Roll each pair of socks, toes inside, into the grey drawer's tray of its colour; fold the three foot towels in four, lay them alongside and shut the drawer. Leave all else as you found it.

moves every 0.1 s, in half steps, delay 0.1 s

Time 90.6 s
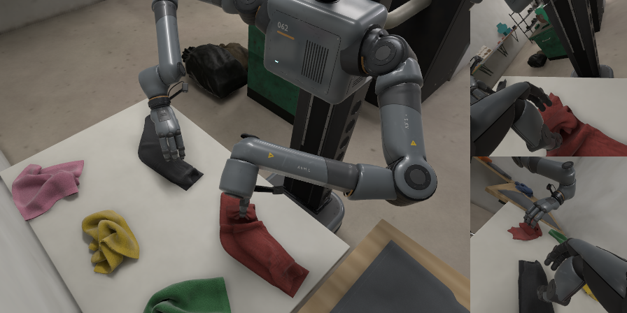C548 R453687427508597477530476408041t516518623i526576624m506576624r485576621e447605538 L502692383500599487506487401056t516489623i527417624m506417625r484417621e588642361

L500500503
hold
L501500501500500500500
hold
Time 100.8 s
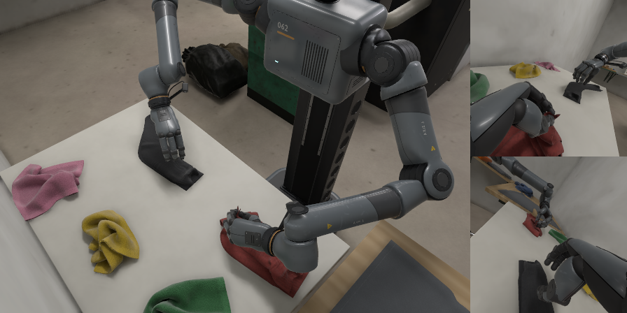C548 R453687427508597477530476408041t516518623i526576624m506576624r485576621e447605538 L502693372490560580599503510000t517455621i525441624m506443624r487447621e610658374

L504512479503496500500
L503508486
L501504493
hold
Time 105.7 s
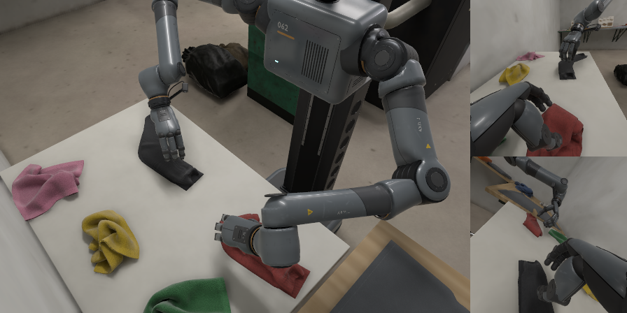C548 R453687427508597477530476408041t516518623i526576624m506576624r485576621e447605538 L503689361519587546595495470056t517490623i527417625m506417625r484417621e599648364

L497500514483530500500
L497500514483532500500i500498500m500498500r500498500
L497502514484532501500
L499500516483532503500t500501500m500499500
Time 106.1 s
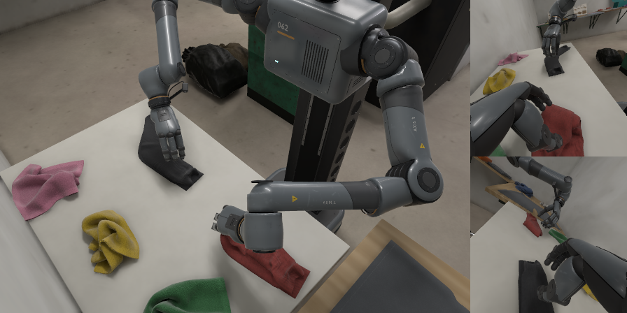C548 R453687427508597477530476408041t516518623i526576624m506576624r485576621e447605538 L503689363527592529586490449059t516491623i527416625m506415625r484416621e594646363

L499500516483532503500
L497500517483532503500t500502500i500499500m500499500r500499500
L499502516484534504500
L499502516486534506500i500499500m500499500r500498500
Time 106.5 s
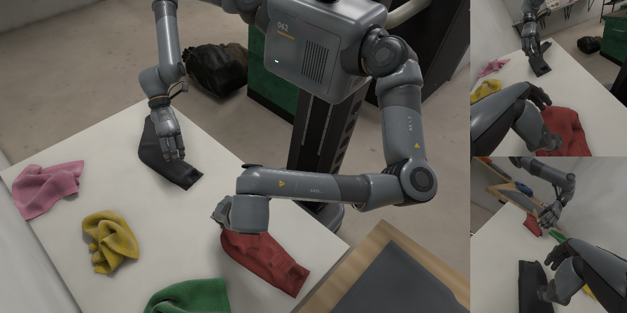C548 R453687427508597477530476408041t516518623i526576624m506576624r485576621e447605538 L502689366530595510571485432061t516492623i527415625m506414624r484415621e590645362

L500500517486532506500i500499500m500499500
L501500516484532507500i500499500m500499500
L500500514487532507500m500499500
L500502514487530507500t500501500i500499500m500499500
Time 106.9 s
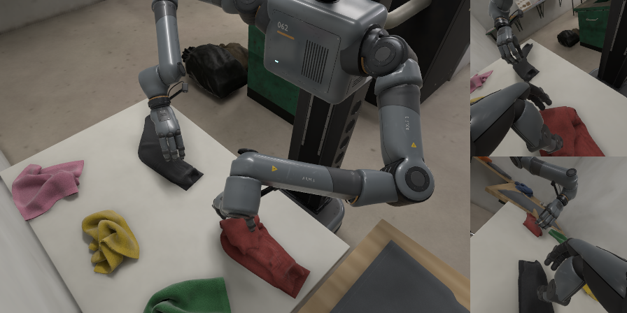C548 R453687427508597477530476408041t516518623i526576624m506576624r485576621e447605538 L502690369525596492553479418063t516493623i527414625m506413624r484413621e588645362

L500502514490528507500
L501502513490528507500i500499500m500499500r500499500
L501502513490528507500
L501502513492526509500
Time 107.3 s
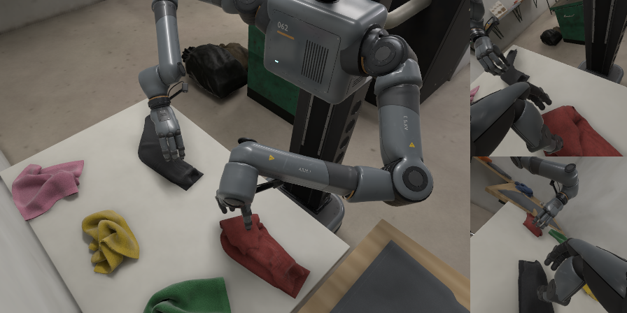C548 R453687427508597477530476408041t516518623i526576624m506576624r485576621e447605538 L502690371517596480535475410064t516493623i527413625m506413624r484413621e587644362

L501502513493522507500
L500502511494520506500t501501500
L500500508494518506500
L500500508496516504500
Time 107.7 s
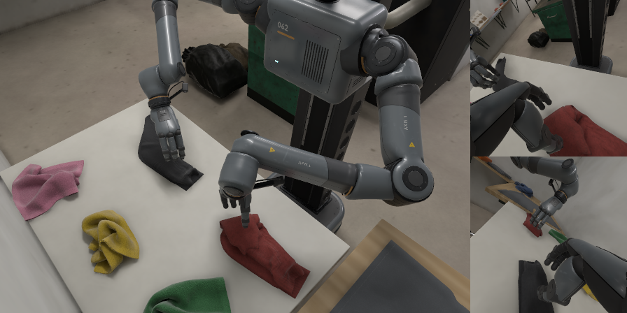C548 R453687427508597477530476408041t516518623i526576624m506576624r485576621e447605538 L502691374508596473521472407065t517494623i527413625m506412624r484412621e587644362

L501502507497510503500
L500500503
hold
hold
L506502489499500499500t500498500i500501500r500501500
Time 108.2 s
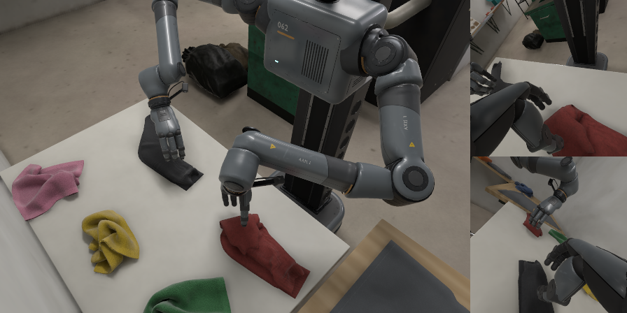C548 R453687427508597477530476408041t516518623i526576624m506576624r485576621e447605538 L502691374504595471516470406065t517494623i527413625m506412624r484412621e588644362

L511502475t500496500i500503500m500503500r500503500
L514504466496500499500t500495500m500501500
L517504463494500497500t500486500i499508500m500504500r500504500
L515506467t500499500i500501500m500501500
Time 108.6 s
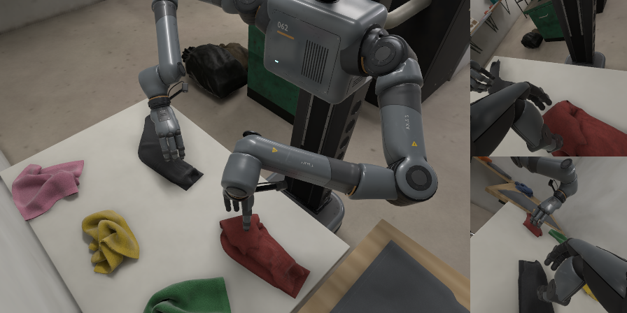C548 R453687427508597477530476408041t516518623i526576624m506576624r485576621e447605538 L504691370505595469516469406060t517491623i527415625m506414624r484414620e589643361

L510508473497500500500t500491500i500506500m500504500
L507514482t500505500i500498500m500502500
L504518487i500499500
L501522493
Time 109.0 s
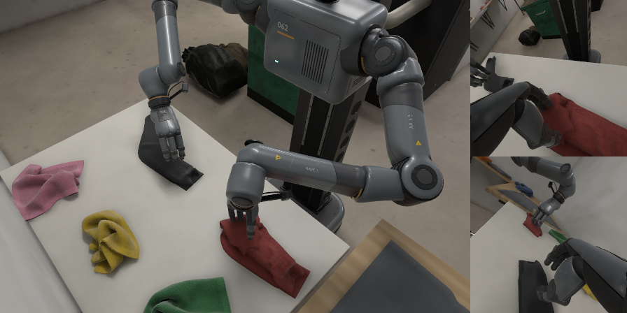C548 R453687427508597477530476408041t516518623i526576624m506576624r485576621e447605538 L506693364506594467515466407049t517484624i527420625m506417625r484417621e591643361

L500520494
L500512497
L500504500
hold
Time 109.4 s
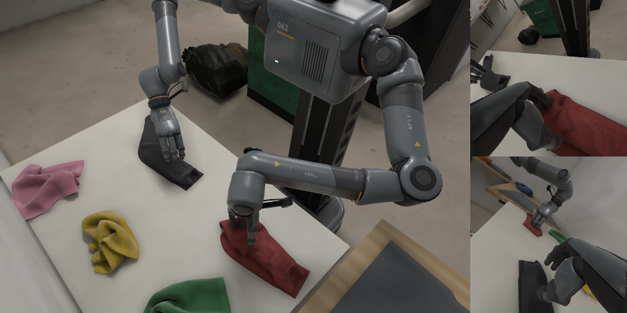C548 R453687427508597477530476408041t516518623i526576624m506576624r485576621e447605538 L506697362506594467515466407055t517489624i527417625m506417624r484417621e591644361

hold
hold
L499500504
L499500510
L497500514m500499500
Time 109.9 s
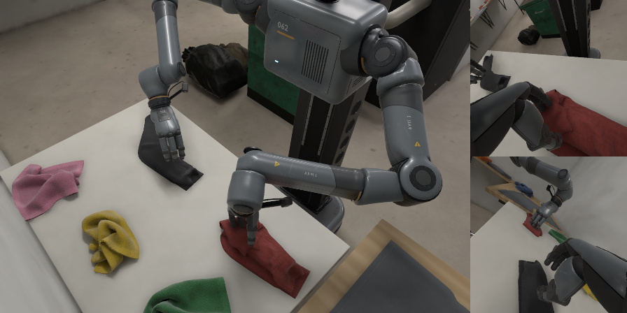C548 R453687427508597477530476408041t516518623i526576624m506576624r485576621e447605538 L506697363506594467516466407055t517489624i527417625m506417624r484417621e591644361

L496500518
L496500521
L497500523i500499500
L497502523
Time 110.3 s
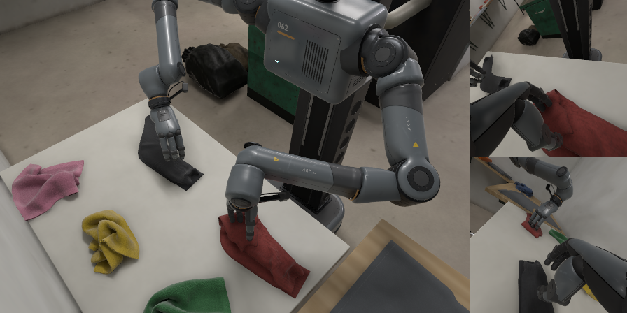C548 R453687427508597477530476408041t516518623i526576624m506576624r485576621e447605538 L505697367506594467516466407056t517489624i527417625m506417624r484417621e591644362

L497502523
L497500523
L497500520
L497502520
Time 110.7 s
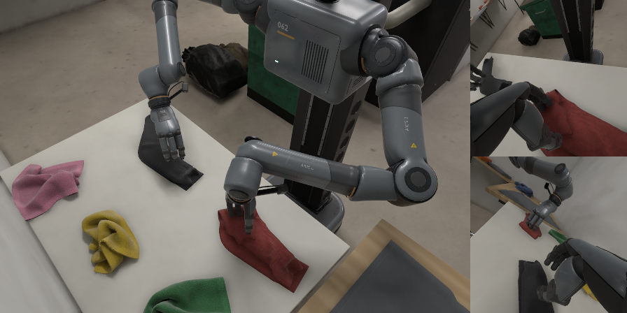C548 R453687427508597477530476408041t516518623i526576624m506576624r485576621e447605538 L505697372506594467515466407056t517489624i527417625m506417624r484417621e590645362

L496502518
L496502518
L497502520m500501500
L497504520
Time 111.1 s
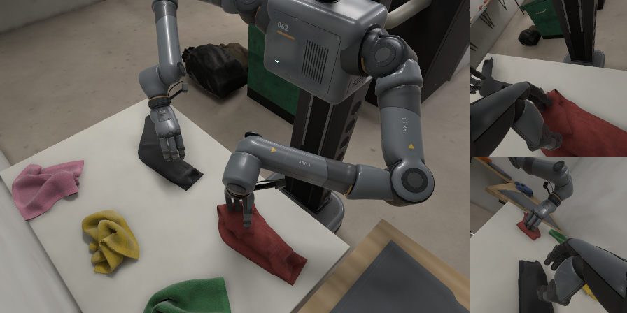C548 R453687427508597477530476408041t516518623i526576624m506576624r485576621e447605538 L504697376506594467516466407056t517489624i527417625m506417624r484417621e589646363

L497504517
L499502513
L499502510
Lm500499500
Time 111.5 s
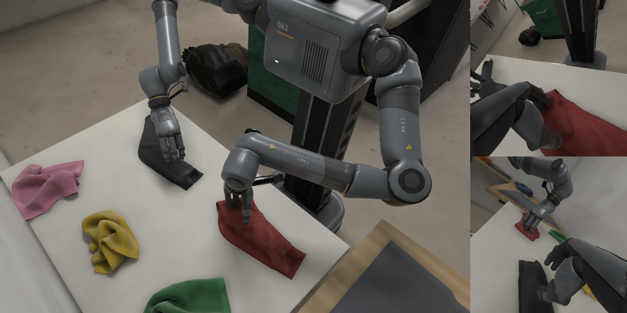C548 R453687427508597477530476408041t516518623i526576624m506576624r485576621e447605538 L503698379506594467515466407055t517489624i527417625m506418624r484417620e588647363

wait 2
Rt500499500i500501500m500501500r500501500 L500498500
R504498499 L500488500
R510496496t500498500i500502500m500502500r500502500 L500476500m500499501
R516494493503502500500 L500468500i500499501
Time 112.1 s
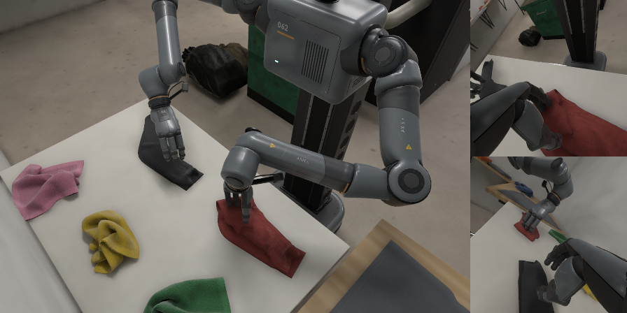C548 R454687427508597477530476408042t516518623i526576624m506577624r485576621e447605538 L503697380506594467515466407056t517489624i527417625m506417624r484417620e588647363

R524494490t501497500i500502500m500502500r500503500 L500466500
R528492489501502501500 L503474497500498500500i500501500m500501500
R530492487501502501500t500497500i500503500m500502500r500503500 L504488496500496500500t500499500m500502499r500501500
R532492484503504500500 L510498490503492500500t500496500i500500499
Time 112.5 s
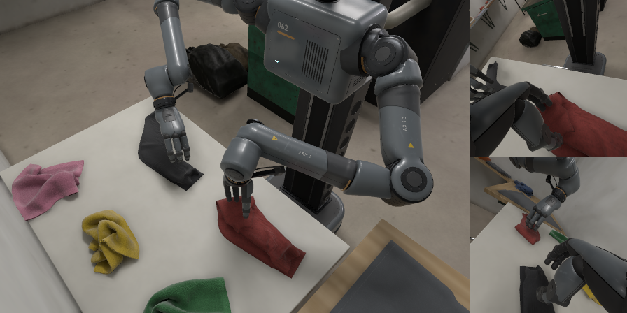C548 R458686425507597478529477407047t517515623i526578624m506579624r485579621e447605537 L503691380506594467516466407057t517489624i527416625m506416625r484417620e588645362

R534494483503504500500t500498500m500502500 L517500483506486500500t500488499i500503500m500504499r500503500
R534496483503504500500r500501500 L524502473507478501500t500498500i500501500m500501500
R534498483i500501500 L531504466507474501500t500491499i499507500m500504500r500504500
R537500480501502501500 L535504462508470503500t500502500i500502500m500502500r500502500
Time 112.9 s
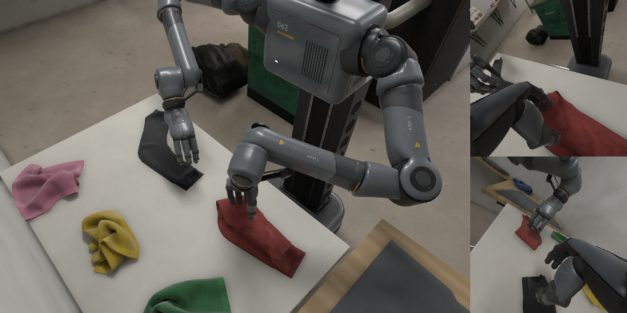C548 R465685422506598481526480406051t517513623i527580624m506581624r484581621e446610536 L507691376509595471526469408046t517482623i527419625m506420624r484419621e593645362

R538502476503504503500t500499500m500501500r500501500 L537506460507468504500t500497500i500502500m500501500r500504500
R544504470 L538508459509466506500t501488498i500507499m500504499
R549506467503504500500i500501500e491548469 L541508459510466504500t500499500i500505500m500505500r500504500
R554508466503504500500 L539508460509468506500e557484508
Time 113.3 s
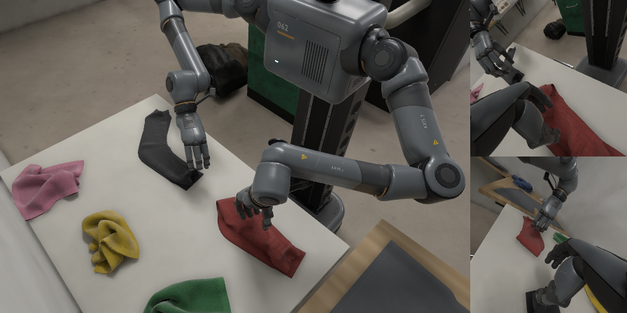C548 R473685416504598482524481405052t517512623i527581624m506581624r484582621e445619532 L515692368512597479548476416040t517479623i526423625m506422624r485423621e606644363

R554508463501504501500 L537508463507470504500t500498500i500502500m500501500r500503500
R554510463501504501500 L530508467506474506500t501487498i499507499m500502500
R554510463501504501500t500499500m500501500r500501500 L524508473504478504500t500500501i500502500m500501500r500502500
R552512464503504500500 L518510482503486503500t500496500i500505500m500504500
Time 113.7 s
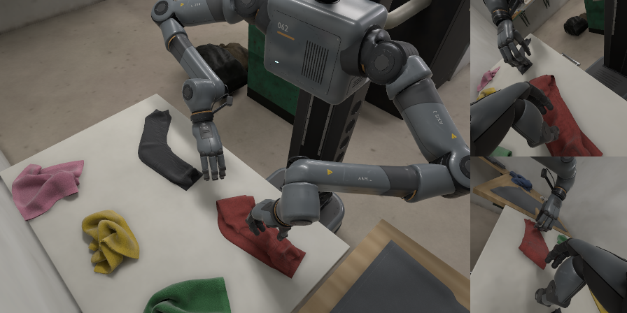C548 R484687408503599484521483404053t517512623i527582624m506582624r484582621e444632522 L523694360512599488567483427030t517474622i526429624m506426624r485426621e617641366

R549512464501504499500 L510510490501492501500t499508502i500497501m500501501
R545512469500504500500 L504514496
R538514473 L501518499
R530514479500502500500 L501524501t500503500
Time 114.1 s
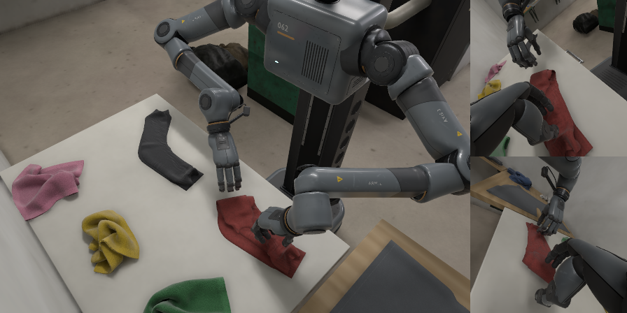C548 R495690401503599485518485403054t517511623i527582624m506582624r484583621e446643511 L525696357511599490572485432031t517476624i526429625m506428625r485427621e620641367

R521514484e508516475 L500526500
R513516490 L499524501
R506516494 L499520501
R501518499500500500500 L500512500
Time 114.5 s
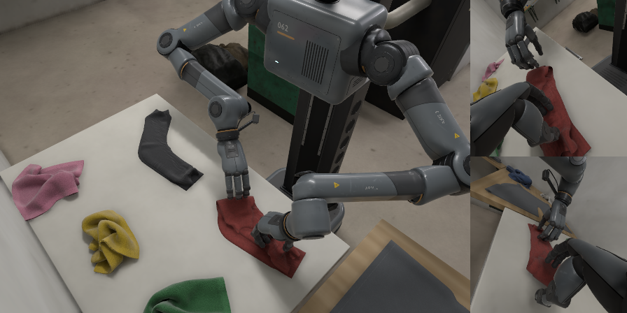C548 R500693397503599485517485403054t517511623i527582624m506582624r484583621e448647506 L525701358512599490572485432034t517479624i526428625m506428625r485427621e620643368

R500522497 L500504500
R500522497 L500504500
R501522499
R500520497 Li500499500
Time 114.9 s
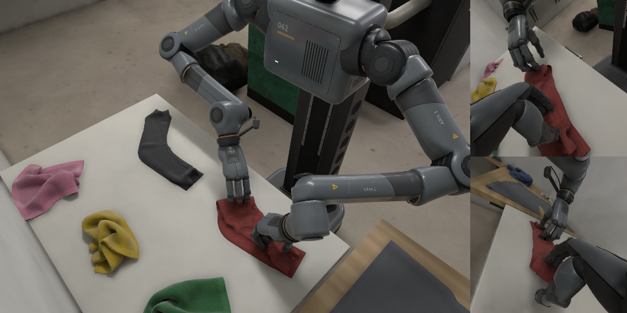C548 R500697396503599485517485403054t517511623i527582624m506582624r484583621e450650506 L525703358511599490572485432034t517479624i526429625m506428625r485427621e620643368

R500514497 Lm500499500
R499508499
hold
Li500498500m500499500
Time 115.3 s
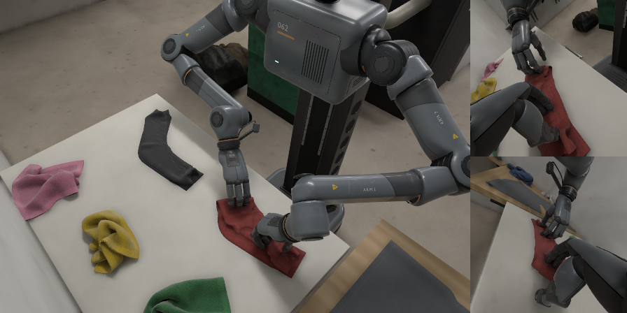C548 R500700396503599485517485403054t517511623i527582624m506582624r484583621e451651506 L525703358511599490572485432034t517479624i526429625m506428624r485427621e620643368

Rm500500501 Lt500499500
hold
Ri500501501
R499500501
R499500507 Li500498500
R497502511
R496502516
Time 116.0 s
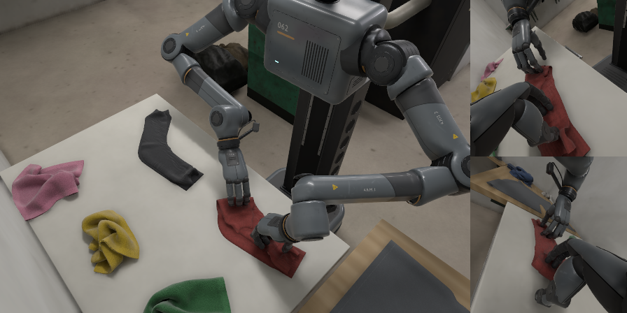C548 R500700397503599485517485403055t517511623i527583625m506583625r484583621e451651507 L525703358511599490572485432033t517478624i526428624m506428624r485427621e620643368

R497502520 Lt500500499
R497502523i500499499
R496502524 Lt500501500
R496500524i500498499m500499499
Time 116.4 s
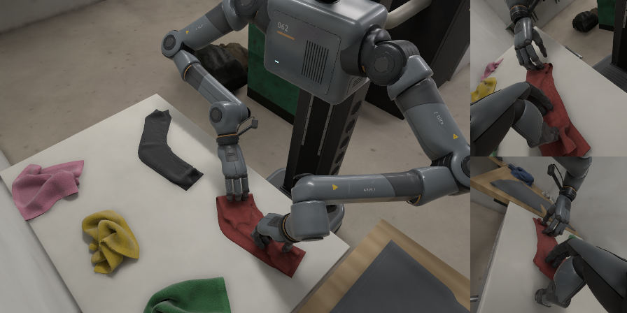C548 R499701401502599485517485403055t517511623i527583625m506583625r484583621e450650511 L525703358511599490572485432034t517478623i526428624m506428624r485427621e620643368

R496502524 Lt500498500i500499500r500503500
R496502521 Lt501492499i500503500m500502500r500505500
R496502518 Lt501488497i500506499m500503499
R497500514 Lt501490498r500504500
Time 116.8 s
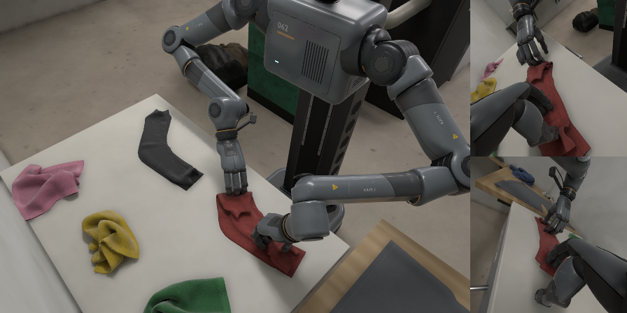C548 R498701406503599485517485403054t517511623i527582624m506582624r484583621e450649516 L525703358511599490572485432029t517475623i526429624m506429624r485431621e620643368

R499500510 Lt500497500i500503500m500502500r500503500
R500500506 Lt500502501i500500501
Lt499504502r500502500
Ri500501500 Lm500501501r500502500
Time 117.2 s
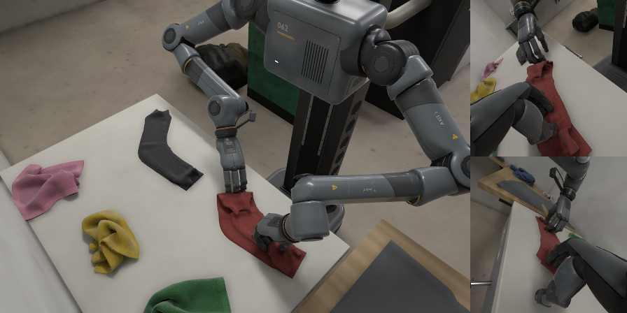C548 R498701408503599485517485403054t517511623i527582624m506582624r484583621e450648519 L525703358511599490572485432021t517470622i525433624m506431624r486434621e620643368

Lr500503500
Lm500501500
Lt500505500i500497500m500498500r499494500
Lt500507500i501494500m500495500r499491500
Li501493500m500494500
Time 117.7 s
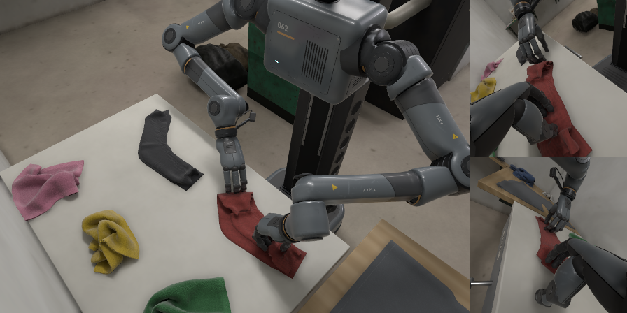C548 R498701408503599485517485403055t517511623i527582624m506582624r484583621e450648518 L525703358511599490572485432024t517473623i525433624m506432624r486436621e620643368

Li501494501m500495501
Li500495501m500496501
hold
R500498500t500499500m500502500r500501500
R499490501
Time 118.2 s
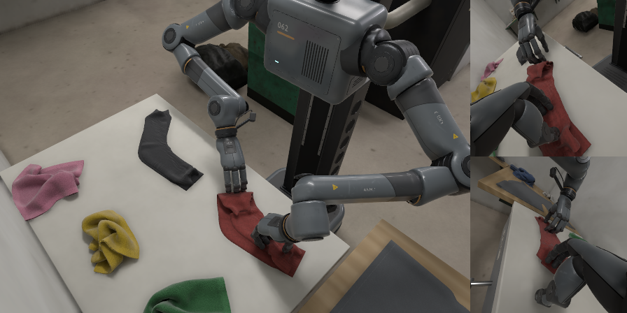C548 R498701408503599485517485403055t517511623i527582624m506582624r484583621e450648518 L525703358511599490572485432035t517479623i526427625m506427624r485428621e620643368

R499480501t500498500i500502500r500502500 Lm500499501
R499476501t500498500m500502500r500502500 Li500498501
R499476501
R500484494t500496500i500503500m500503500r500503500 Lm500499500
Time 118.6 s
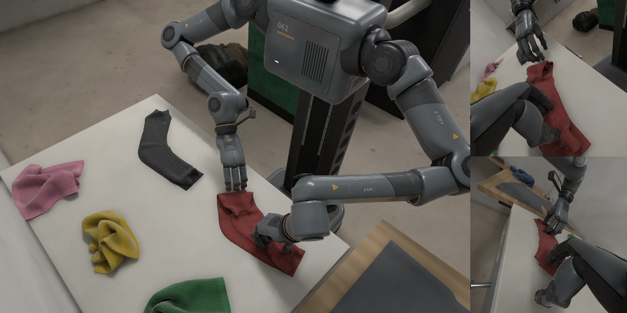C548 R498697409503599485517485403058t517510623i527584624m506584624r484584621e449647519 L525703358511599490572485432035t517479623i526427625m506427625r485428621e620643368

R503490486503500500500t500498500i500501500m500501500r500501500
R504494473t500495500i500505500m500505500r500505500 Li500498500m500500501
R506496463504500501500t500499500i500501500m500501500r500501500e496502453 Lm500500501
R507498456504500501500t500494500i501506500m500506500r499506500e496502445
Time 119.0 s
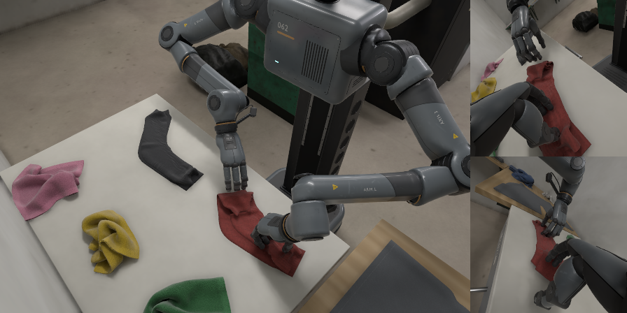C548 R499695406503599486517486402063t517507623i527586624m506587624r484587621e448646515 L525703358511599490572485432035t517479623i526428625m506427625r485428621e620643368

R508498455504500501500t500499500i500501500m500501500r500501500e498502445 Li500499500
R506500460t500494500i501506500m500506500r500505500
R504500467503500500500
R503500480 Lm500500499
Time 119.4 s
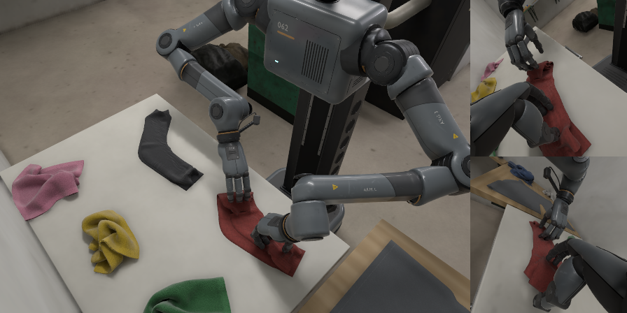C548 R500694397502599489517489402071t516503623i528590624m506591624r483591621e448647503 L525703358511599490572485432035t517479623i526428625m506428625r485428621e620643368

Li500499500
Rr500501500
hold
hold
R500508497501500501500 Lm500500501
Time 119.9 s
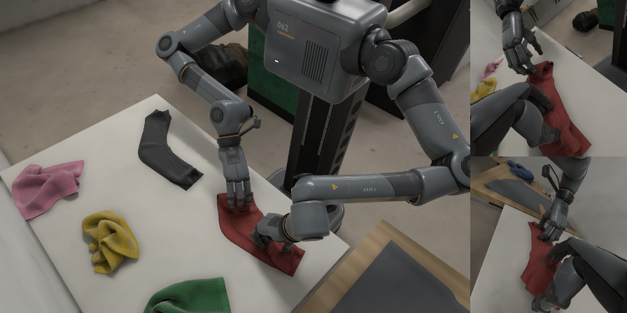C548 R500694394502599490517490402078t516499623i528594624m506594624r483594621e448647500 L525703358511599490572485432035t517479623i526428625m506428624r485428621e620643368

R501518496t500499500i500501500m500501500r500501500
R503526494504500501500
R500530494506500500500r500501500
R500528494506500500500r500501500
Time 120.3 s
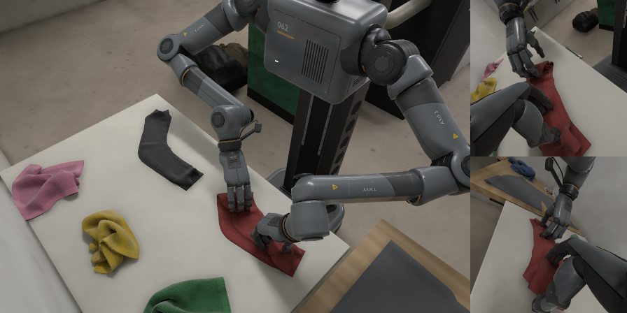C548 R501698394501600493517492402080t516499623i528595624m506595624r483595621e449648499 L525703358511599490572485432035t517479623i526428625m506428625r485428621e620643368

R501522496
R500512497
hold
Li500499500
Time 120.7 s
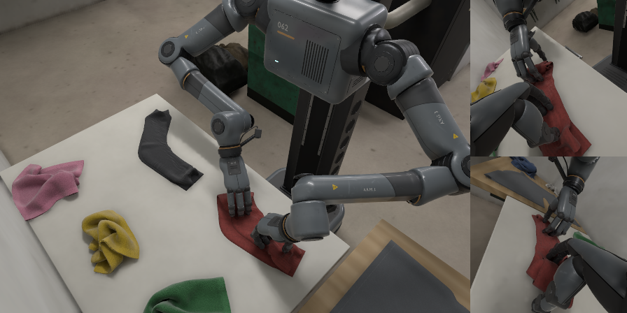C548 R501702393501600494517494402080t516498623i528595624m506595624r483595621e450650498 L525703358511599490572485432035t517479623i526428625m506428625r485428621e620643368

Li500499500
Li500499500
Rt501502500i500498500m500499500r500497500 Li500500501
Rm500498500r500498500 Li500500501
R501500501497500500500t500504500i500496500m500496500r500498500 Li500500501
R500500503t500505501m500498501r501493500 Li500500499
Rt500509501i500494501m500497501
R499500501497500500500t500504500i500496500m500496500r500496500 Li500499499
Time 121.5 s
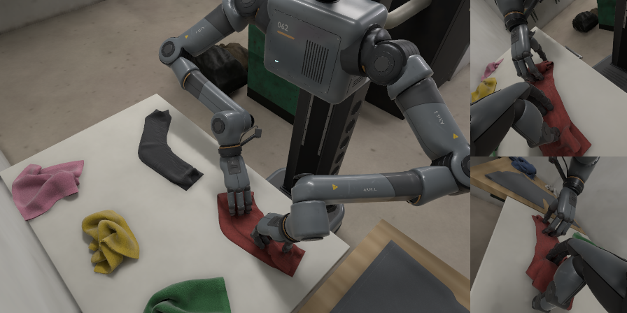C548 R501702393501600493517493402073t517502623i528591624m506592624r483592621e450650499 L525703358511599490572485432034t517479623i526428625m506428625r485428621e620643368

Rt500503500m500498500r500497500
R500502503499500499500t500507500i500495500m500497500r500497500
R500502503499500499500t500510500i500494500m500497500r500495500
R500502503497500500500t501514499i499491500m500495499 Li500499501
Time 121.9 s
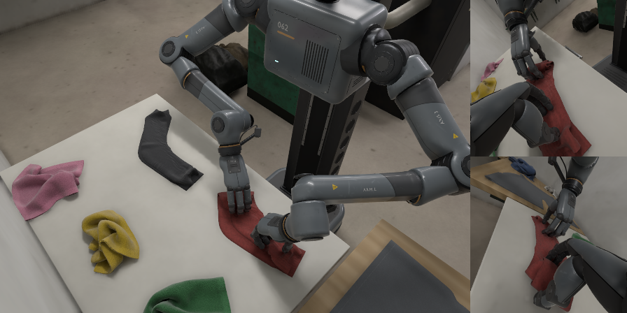C548 R501702394501600491517491402065t517507624i527587624m506590625r484586621e450650500 L525703358511599490572485432034t517479623i526428624m506428625r485428621e620643368

R499502501496500499500t501515499i499491500m500494500r500496500
R499502501496500499500t501513498i499491499m500492499r501494500
R500502503t501511498i499491499m500491500r501492500 Lm500500499
R500500503497500500500t500509498i499491499m500491499r501491500
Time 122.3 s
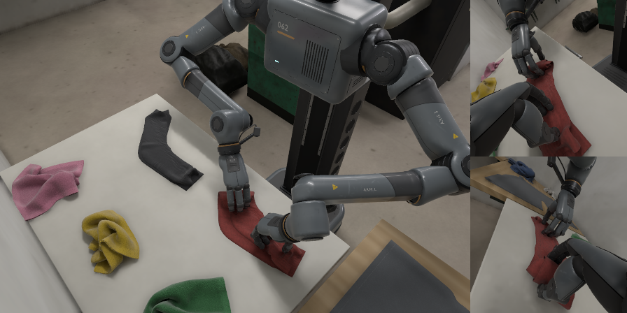C548 R500702394502599489517489402041t518523623i526576624m506583624r484581621e451651502 L525703358511599490572485432034t517479623i526428625m506428625r485428621e620643368

R500500503m500493500r501493500
R500500503497500500500i500495500m500494500r501494500
R500500503497500500500t500503500i500496500m500495500r500495500 Lm500500501
R499500501497500500500t500501501r500495500
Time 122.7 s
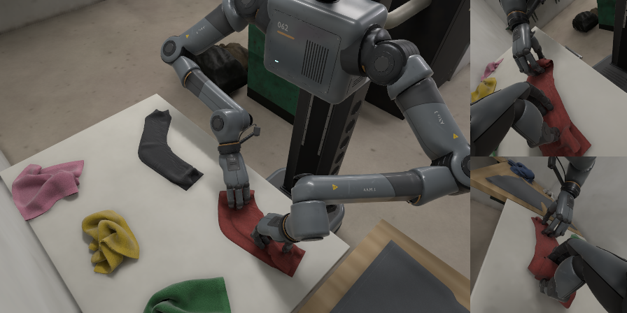C548 R500702395502599487517487402024t518531621i525568624m506574624r485571621e451652503 L525703358511599490572485432034t517479623i526428625m506428624r485428621e620643368

R499500501497500500500t500503500i500497500m500497500r500496500
R500500503499500499500t500504500i500496500m500496500r500496500
R500500503497500497500t500505499i500496499r500497500
Rt501508498i500494498m500495499r500497500
